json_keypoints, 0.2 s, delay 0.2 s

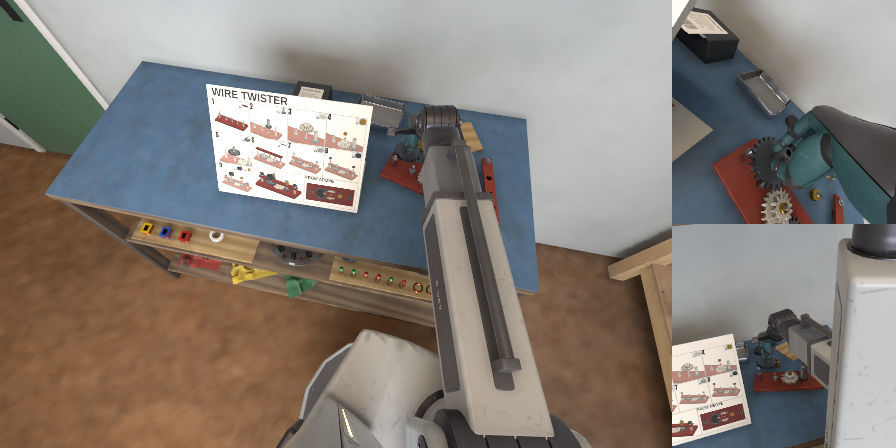R 617 377 965, -1 0 -100, 88 47 0, 7, tips 15 36 121, 24 57 122, 6 58 123, -8 28 64, -17 31 56. Base. Head 34 63. Camera 6 208 1663, 37 26 -89, 57 -82 0
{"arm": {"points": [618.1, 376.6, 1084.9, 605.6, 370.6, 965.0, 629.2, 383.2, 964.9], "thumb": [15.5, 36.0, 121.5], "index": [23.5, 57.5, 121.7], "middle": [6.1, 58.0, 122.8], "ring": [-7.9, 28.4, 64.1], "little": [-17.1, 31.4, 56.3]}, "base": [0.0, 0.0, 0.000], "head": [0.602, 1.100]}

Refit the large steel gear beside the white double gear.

{"arm": {"points": [620.1, 350.3, 1050.5, 610.2, 348.8, 930.5, 630.0, 351.0, 930.5], "thumb": [16.5, 53.5, 114.5], "index": [21.9, 49.2, 118.7], "middle": [5.7, 48.9, 118.5], "ring": [-8.1, 28.4, 62.6], "little": [-16.6, 31.4, 57.0]}, "base": [0.0, 0.2, 0.000]}
